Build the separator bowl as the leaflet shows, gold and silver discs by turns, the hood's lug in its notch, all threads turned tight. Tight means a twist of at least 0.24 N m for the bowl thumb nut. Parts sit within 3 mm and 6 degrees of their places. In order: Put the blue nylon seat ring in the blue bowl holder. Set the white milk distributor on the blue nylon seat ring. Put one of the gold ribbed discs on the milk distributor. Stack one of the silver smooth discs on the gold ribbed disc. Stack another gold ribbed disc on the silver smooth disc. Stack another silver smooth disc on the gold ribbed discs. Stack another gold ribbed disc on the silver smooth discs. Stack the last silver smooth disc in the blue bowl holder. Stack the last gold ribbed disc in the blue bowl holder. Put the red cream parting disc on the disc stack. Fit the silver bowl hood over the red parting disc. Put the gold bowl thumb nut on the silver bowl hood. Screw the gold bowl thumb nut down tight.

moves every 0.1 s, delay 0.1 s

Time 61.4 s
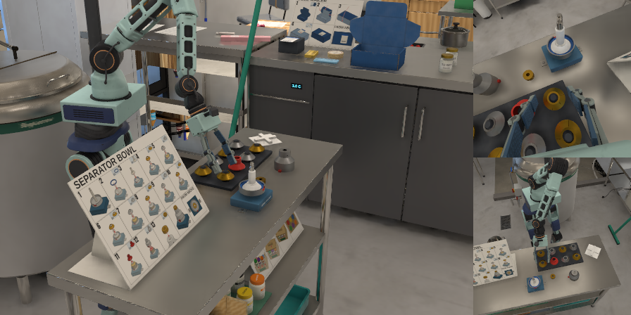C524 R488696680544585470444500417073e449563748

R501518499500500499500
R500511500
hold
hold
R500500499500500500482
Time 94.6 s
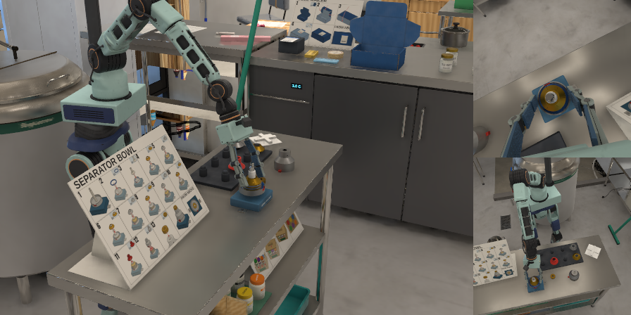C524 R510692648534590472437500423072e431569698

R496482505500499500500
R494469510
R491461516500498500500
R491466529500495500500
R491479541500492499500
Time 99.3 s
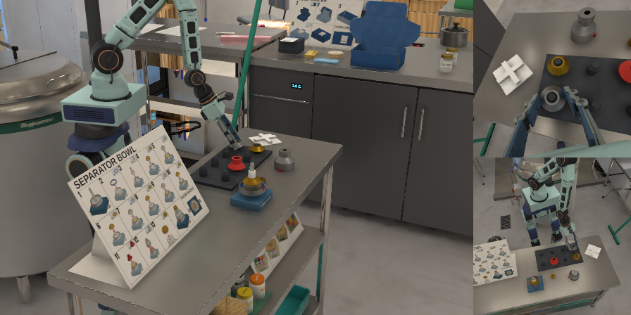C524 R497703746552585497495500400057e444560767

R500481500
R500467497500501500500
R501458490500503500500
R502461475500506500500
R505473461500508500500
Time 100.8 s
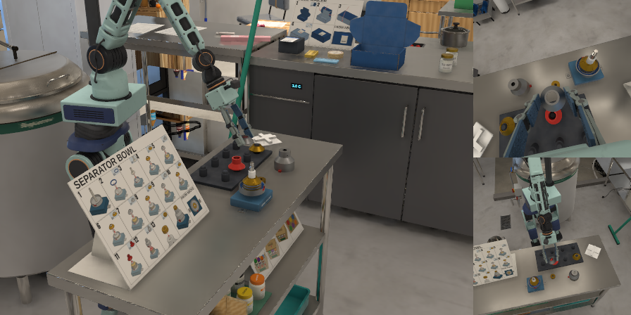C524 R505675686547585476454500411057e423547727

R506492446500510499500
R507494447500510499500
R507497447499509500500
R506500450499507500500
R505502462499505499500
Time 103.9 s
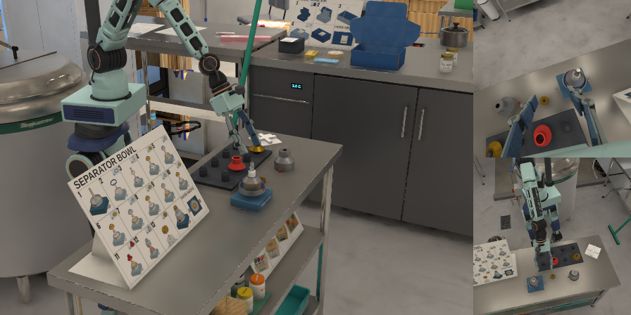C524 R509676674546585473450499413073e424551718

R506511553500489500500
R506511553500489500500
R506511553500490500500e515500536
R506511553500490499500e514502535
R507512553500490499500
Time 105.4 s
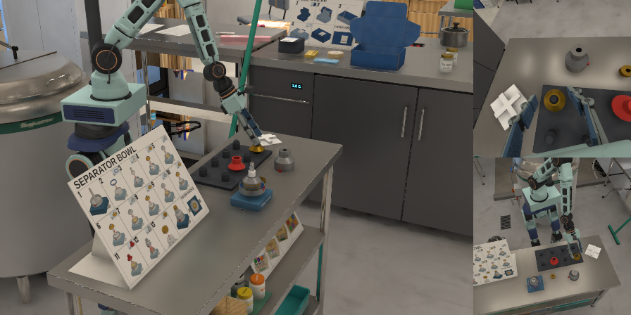C524 R517694737554584494489500401073e443558759

R499517500500500499497
R499521500
R499519500
R499511499
hold
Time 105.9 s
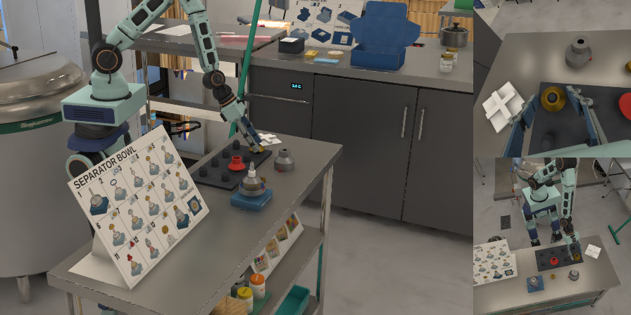C524 R516702737554584494489500401070e449564763

hold
R500500500500500500483
hold
hold
hold
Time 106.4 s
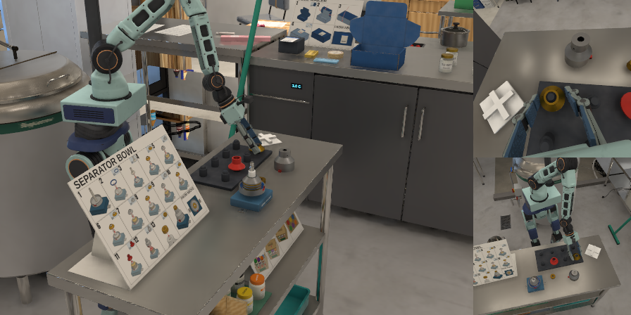C524 R516703736554584494489500401058e450565763

hold
hold
R500500500500500500492
hold
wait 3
R500491501
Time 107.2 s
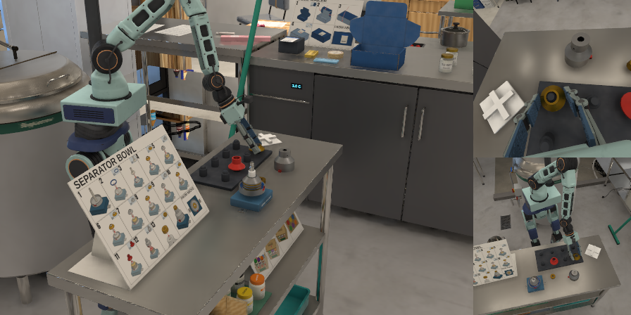C524 R516703736554584494489500401058e450565763

R500481500
R500467496500501500500
R500457489500503500500
R498461474500506500500
R497473460501508500500
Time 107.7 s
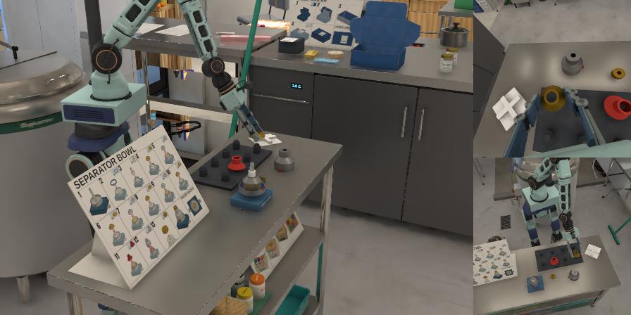C524 R516687733554583492485500401058e440554758

R497482450501509500500
R497487445500510500500
R496490446500511500500
R496491447500511500500
R496490447500511500500
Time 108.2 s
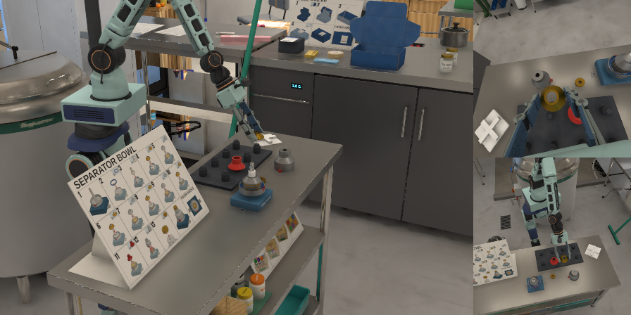C524 R514679705552584482467500406058e432549740

R496490445500511500500
R496491446500511500500
R497491447499511499500e491505472
R496491446499510499500e492506475
R496492446500510500500e494508475
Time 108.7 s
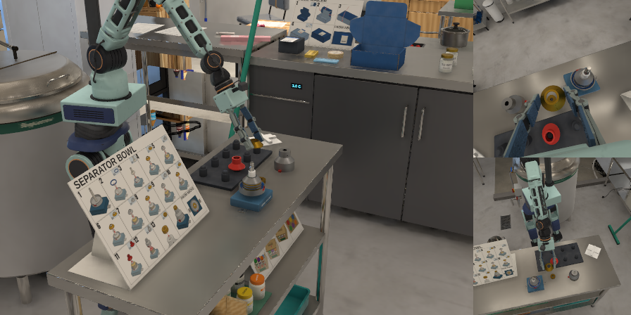C524 R512674678547584472449500414058e425551721

R497495446500509500500e495510473
R496500450500507500500e497513474
R497502461499504499500
R498503476499502499500
R499502489
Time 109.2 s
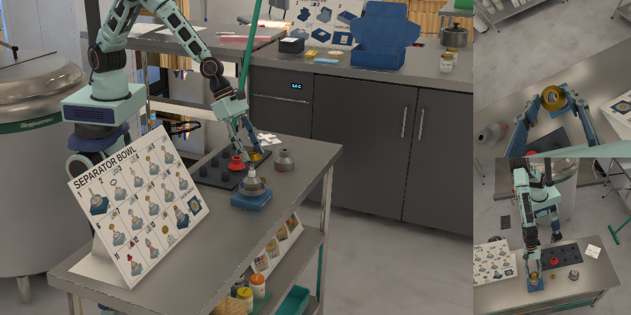C524 R510673649543584466438500422058e422556707

hold
hold
hold
R500507500
R500516500
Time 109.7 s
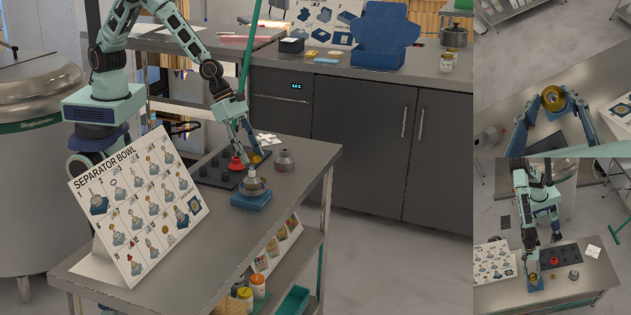C524 R510673648543583465437500422058e423557706

R500527500500501501500
R499533500
R500530500
R500521500500500500514
R499510500
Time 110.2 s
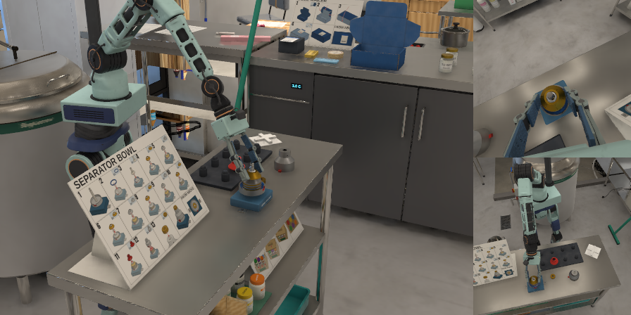C524 R510688648542584465437500423058e432564706

hold
hold
hold
hold
R499492502
R496483505
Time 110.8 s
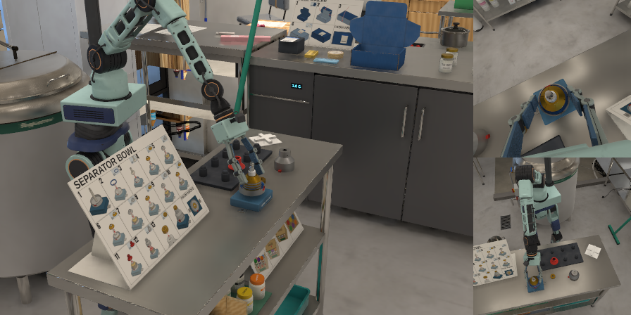C524 R510689648542584465437500423072e434565706

R493470512500499500500
R490464519501498500497
R488474532501496500500
R488491544500493501494
R491505550500492501500
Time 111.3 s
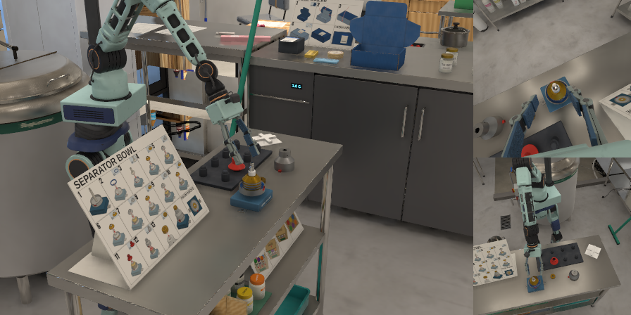C524 R506676654543584466438500421069e423554712

R492513552501491500497
R491518550501492500500
R491520549501493501500
R492522547500493501500e520503534
R492523542500494501500
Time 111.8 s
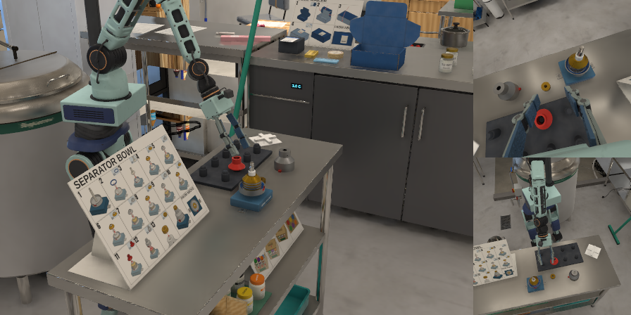C524 R500682684548584475452500412062e430550732

R494519529
R497513517500498500497
R498508508
hold
hold
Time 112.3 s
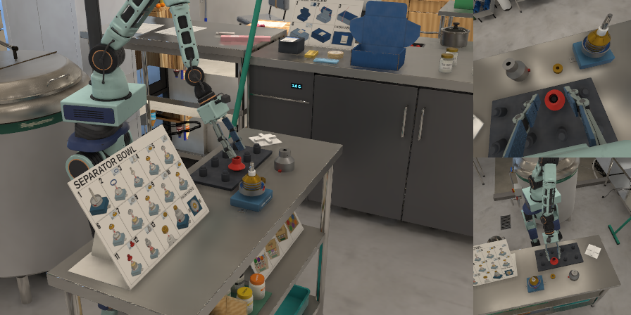C524 R498691699549584477458500409060e438553743

hold
hold
hold
R500506501500500500492
R500512501500500500484
R501515500
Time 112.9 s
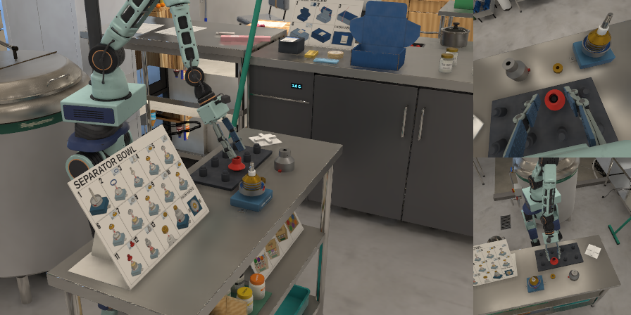C524 R498692699549584478458500409058e439554742

R500513500
R500507500
R500502500
R500500500
R500500500500500500481
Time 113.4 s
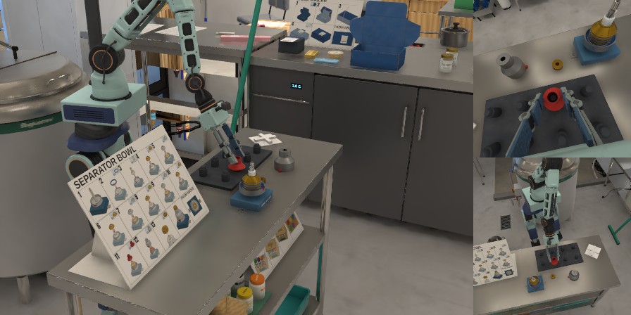C524 R498697699549584478458500409043e444558743

hold
hold
hold
hold
R500500500500500500491
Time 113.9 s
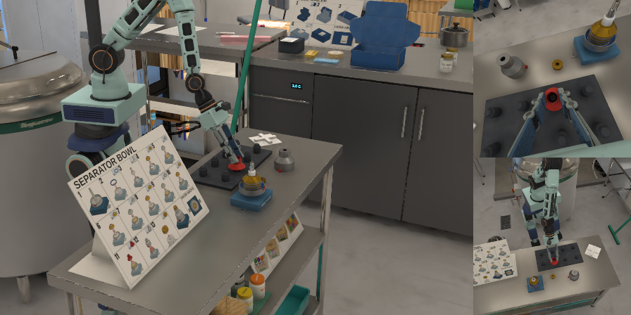C524 R498697699549584478458500409030e444558743

hold
hold
R500493501
R500484500
R500471499
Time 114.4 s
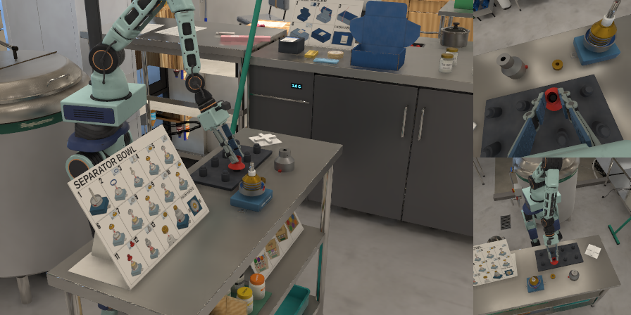C524 R498697699549584478458500409030e442557743

R501461497500501501500
R503459488501503501500
R506461476501504500500
R509469463500506500500
R510478456500507500500
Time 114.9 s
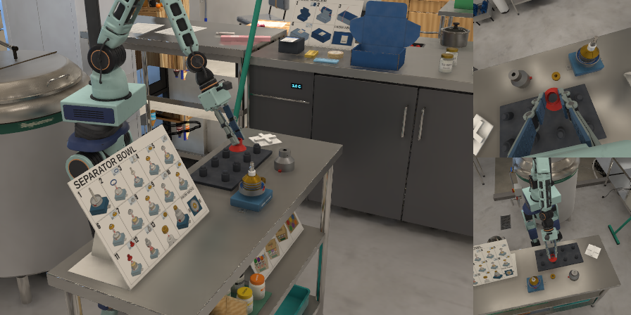C524 R499679695547585476455500411030e424545736

R511483454500507499500
R511484453500508499500
R511485453500508499500e497508476
R511488454500507499500
R511492454499505499500
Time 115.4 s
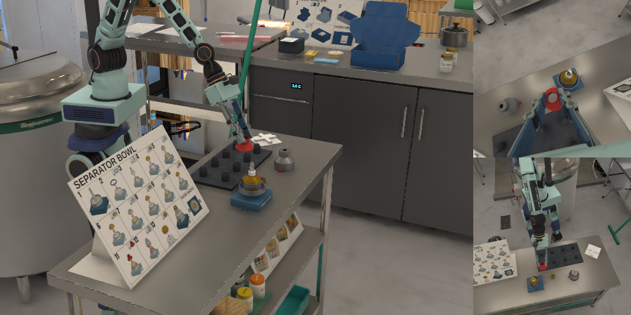C524 R505666668543585469442500418030e417548718

R510497457499504500500
R508500468
R505502480499501499500
R502501490499501499500
hold
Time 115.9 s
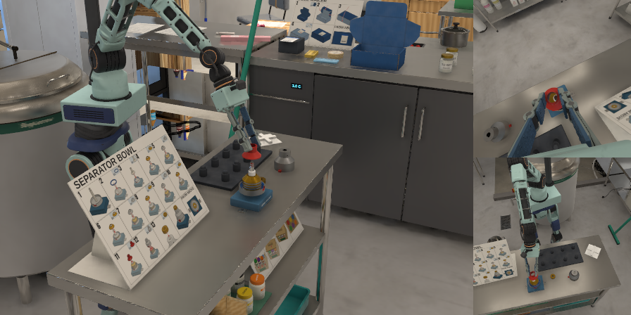C524 R510665649541585467437500422030e418554707

hold
hold
R500509500
R500519500
R500531500
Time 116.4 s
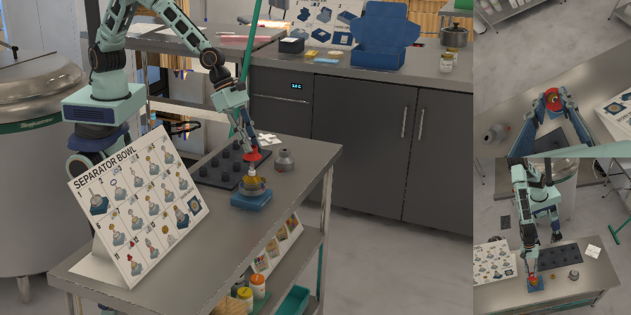C524 R510666648542584466437500423030e419555706

R500537501
R499531500
R499521500500500500522
R499511501
hold
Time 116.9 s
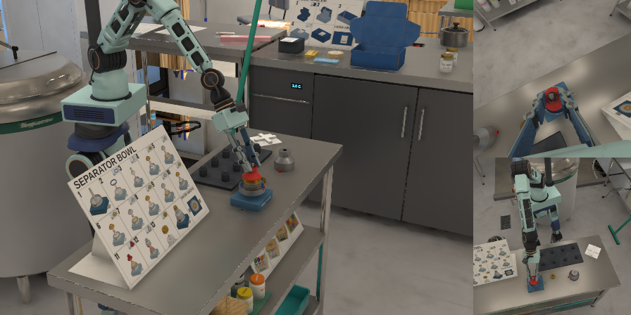C524 R510681648542584466437500423030e428561705

hold
hold
hold
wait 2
R499492501500501500509
R500484505500504500530
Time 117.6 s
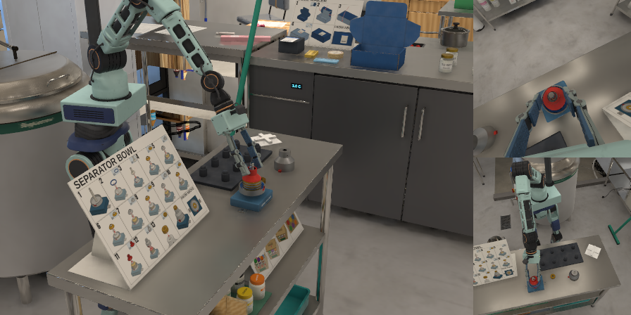C524 R510683648542584466437500422052e428562705

R504477516500511500500
R511475528499518500524
R520484537499524501500
R525497541499528501505e538509552
R528503542499530500500e538518546
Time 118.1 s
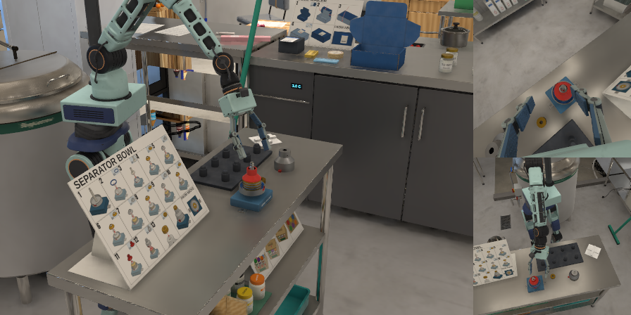C524 R514673660532585457419500441088e436556724

R528504543499531500505
R527505545499530500500
R527506544499530500505
R528508545499529500500
R526511543499527500503
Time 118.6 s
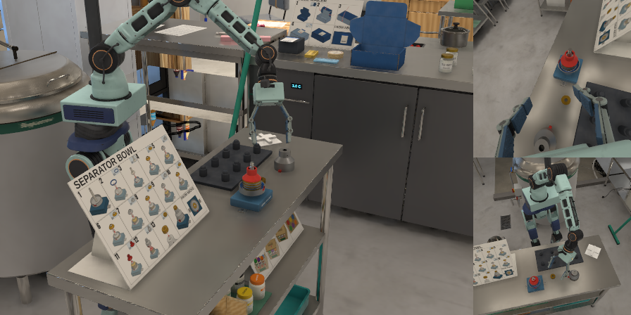C524 R529675684503585447400500496101e456571744

R524516540500524500500
R521520535500519500500
R515520526500513500500
R509516515500507500500
R504508506
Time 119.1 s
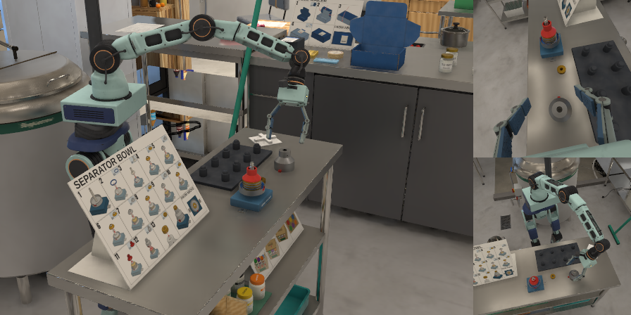C524 R541684704480584450407500536104e470601750

R501503501
hold
hold
hold
hold
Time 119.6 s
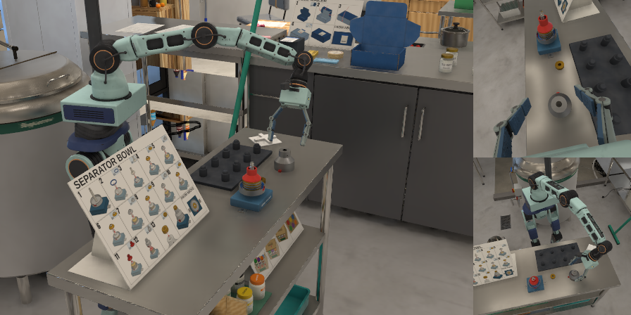C524 R542686706480584450407500538104e471606750

R500503504500500500481
R499508509500500500460
R499516511500500500460
R499521510500500500460
R499519506500500500470
R500514502
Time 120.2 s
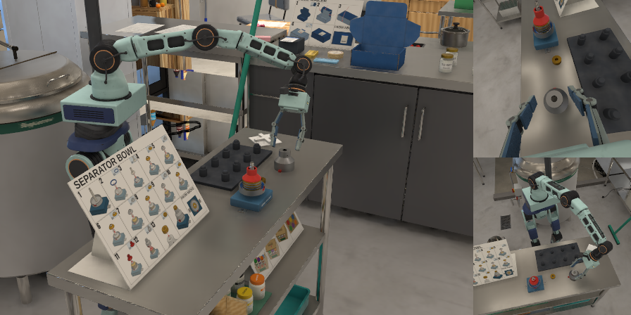C524 R541691709480584450407500538078e472608752

R500508500
hold
hold
R500499500500500500477
R500500500
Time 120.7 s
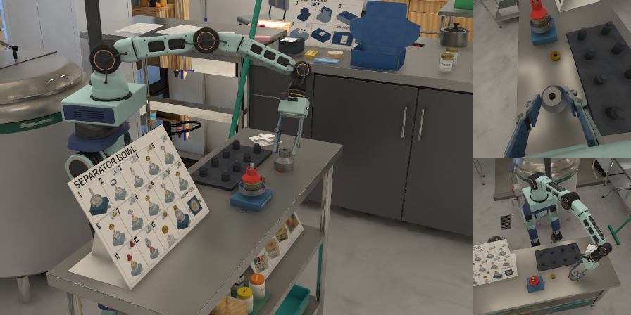C524 R541696710480584450407500538054e472611752

hold
hold
hold
hold
R500492500
R500481500501499500500
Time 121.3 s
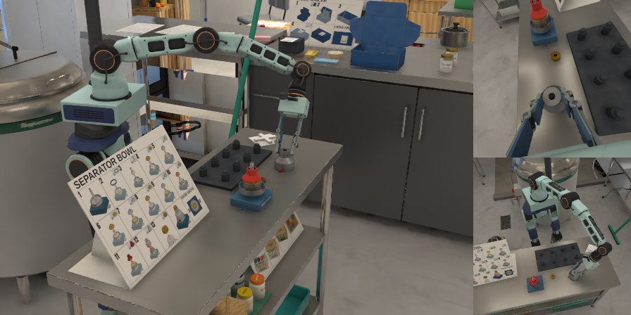C524 R541696710480584450407500538040e472610752

R500465499504498499500
R498454496506496498500
R493452485509488498500
R487459475511479498500
R483471468512474498500
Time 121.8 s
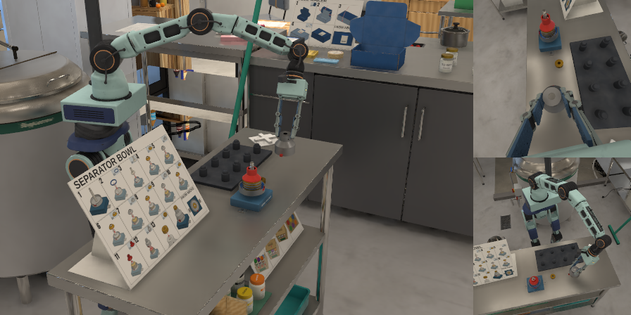C524 R540677708487589456404499528040e466589749

R481480465511470500500
R481485464508469501500
R482485465505469501500
R482485465502469501500
R481486464499469500500
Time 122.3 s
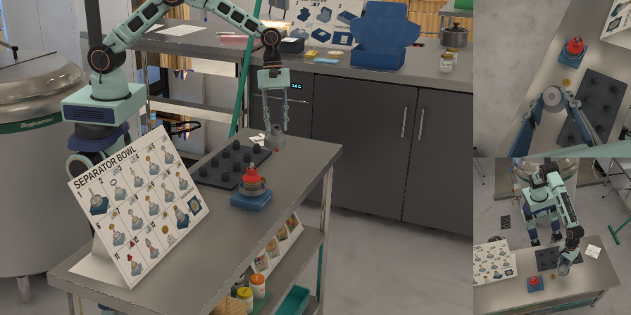C524 R531666691507595469402500478040e447564732

R481486464496469497500
R481485463494469495500
R480486461494469493500
R479489459494471492500
R481494463495479493500e460498464
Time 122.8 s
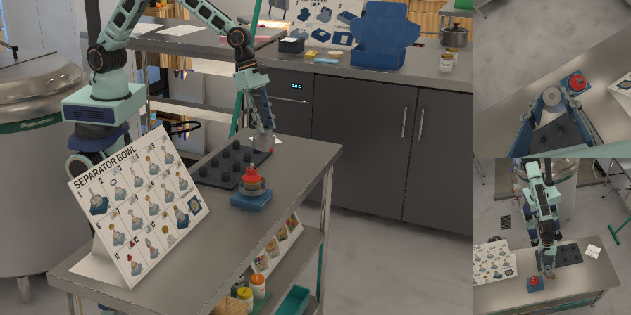C524 R520657668532591474436500423040e427553718

R484498469497485494500e460507457
R486500473498489495500e459515452
R487499474498492496500e462518457
R490500479499495497500e472517468
R495502488e484512481
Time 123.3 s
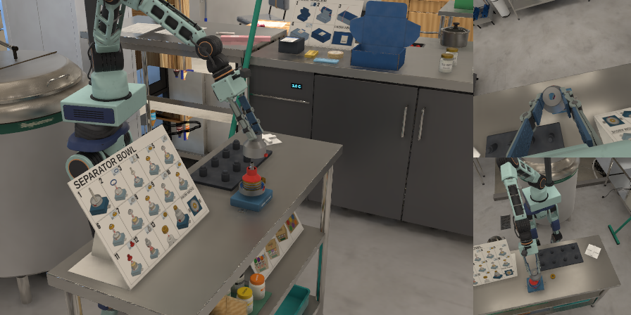C524 R511656651548585479461499408040e405557696

R498501496e495505493
Re500500499
R500499500500500500500
hold
R500501500
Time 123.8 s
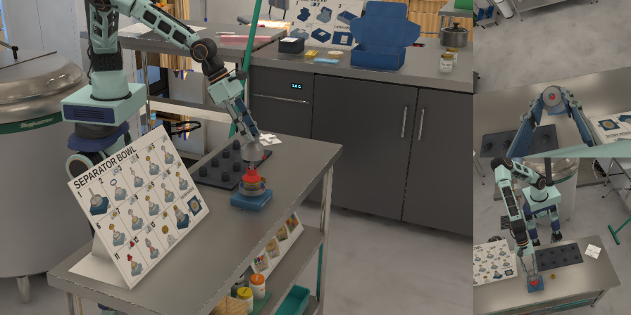C524 R509656648550584479462499407040e401560691

R499504501
R499509501
R500518500e501510491
R500527499e500517484
R499532499e501519483
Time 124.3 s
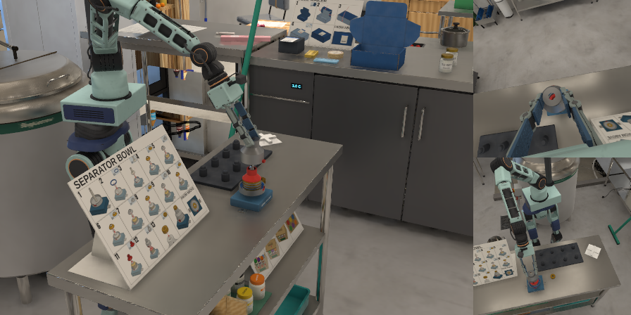C524 R509660648550584480462499407040e401562689

R499533500501499500500e503518485
R499527501e505513491
R500518501e505507496
R500508501
hold
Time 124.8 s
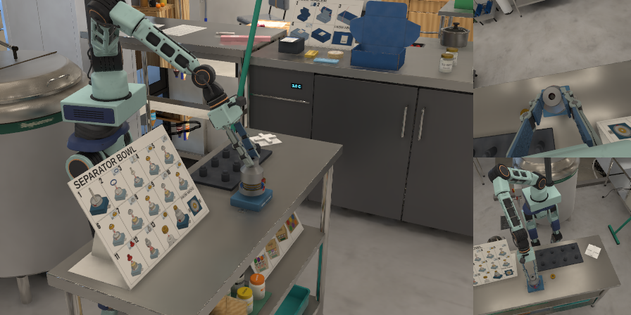C524 R509675647550585481463500407040e403570682

hold
hold
hold
R500503499
R499507499499501499500
R500509499
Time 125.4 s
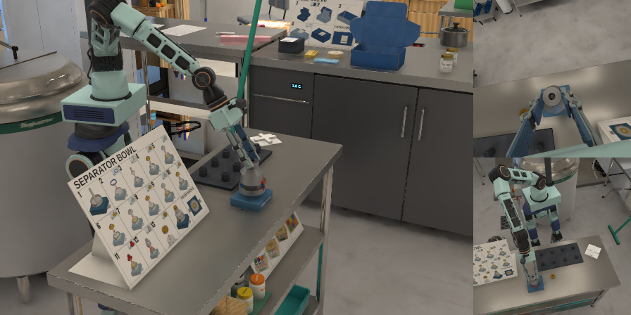C524 R509677647550585481463500407040e404571682

R500509500
R500510501
R499509500
hold
hold
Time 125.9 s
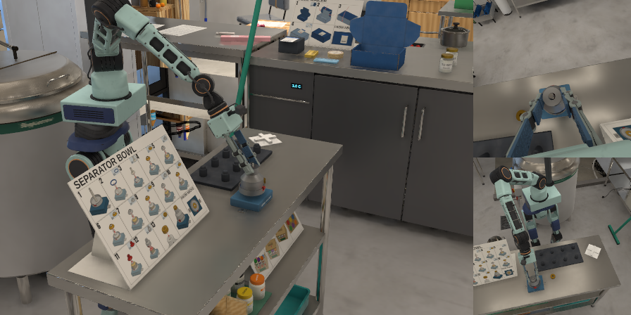C524 R509682647551584479463500407040e406571682

R500500500500500500500
hold
hold
hold
R500500500500500500526
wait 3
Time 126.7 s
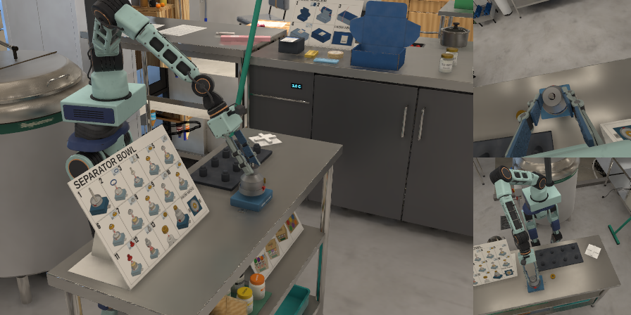C524 R509682647551584479463500407053e406571682

hold
hold
R498494502501500501500
R496485505501501502500
R493472511502505503500
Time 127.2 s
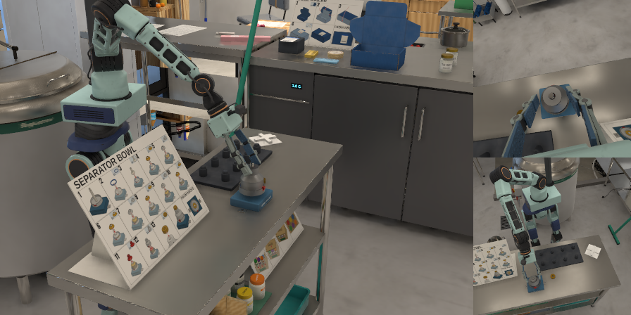C524 R509681648550584480462500407066e405571682

R491466519505509505497
R495483526509515509497
R502506531512521513500
R510525531513524515500
R515533530514525516500
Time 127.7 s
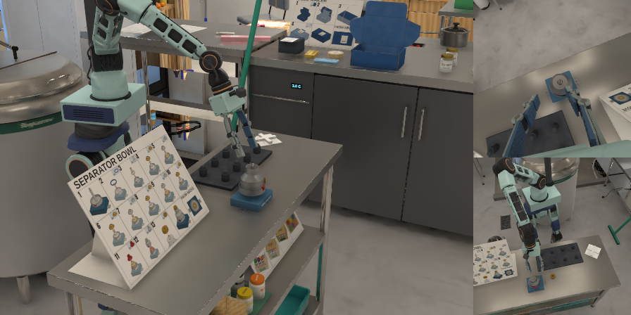C524 R506672659534592482442505418063e409563690

R516537528513524515500
R517541529512523514500
R517542527510518511500
R515539524507512507500
R511530517503507504500
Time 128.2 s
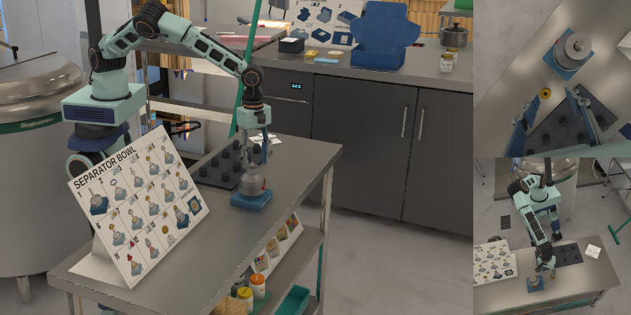C524 R515692674503600498413502451063e436583691

R507519510
R502509504
hold
hold
hold
